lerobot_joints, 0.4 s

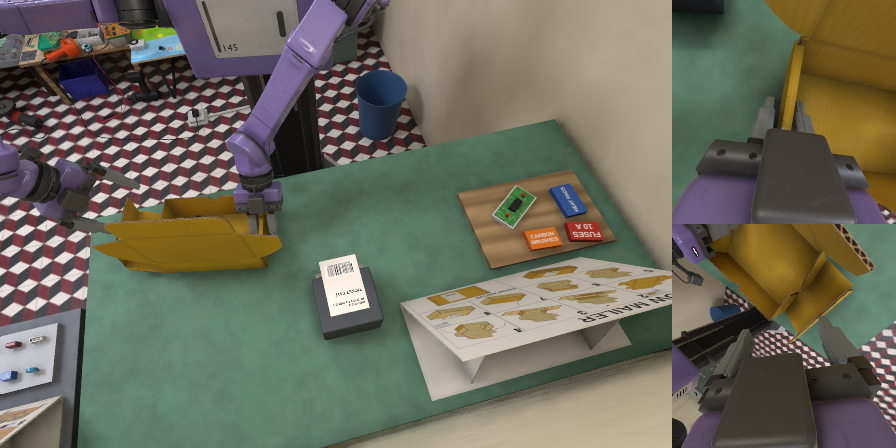R joints 123 63 53 96 -20 -97 6, 477 -280 156, -17 41 -89, 69 -59 -41, 93. L joints 126 -7 40 106 -94 -48 133, 503 -12 28, 56 -1 -83, -1 -100 0, 28. Torso joints 697. Camera 873 140 779, -46 1 -89, 6 100 -2
{"right_j1.pos": 123.4, "right_j2.pos": 62.9, "right_j3.pos": 52.8, "right_j4.pos": 96.3, "right_j5.pos": -19.8, "right_j6.pos": -96.8, "right_j7.pos": 5.7, "right_grip.pos": 99, "left_j1.pos": 125.5, "left_j2.pos": -7.5, "left_j3.pos": 39.7, "left_j4.pos": 106.2, "left_j5.pos": -94.4, "left_j6.pos": -48.1, "left_j7.pos": 133.0, "left_grip.pos": 30, "t1.pos": 697.4}

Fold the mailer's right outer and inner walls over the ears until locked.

{"right_j1.pos": 120.8, "right_j2.pos": 66.3, "right_j3.pos": 49.9, "right_j4.pos": 89.9, "right_j5.pos": -13.1, "right_j6.pos": -94.3, "right_j7.pos": 9.8, "right_grip.pos": 99, "left_j1.pos": 124.8, "left_j2.pos": -7.9, "left_j3.pos": 39.0, "left_j4.pos": 105.9, "left_j5.pos": -96.4, "left_j6.pos": -48.1, "left_j7.pos": 134.6, "left_grip.pos": 29, "t1.pos": 696.9}
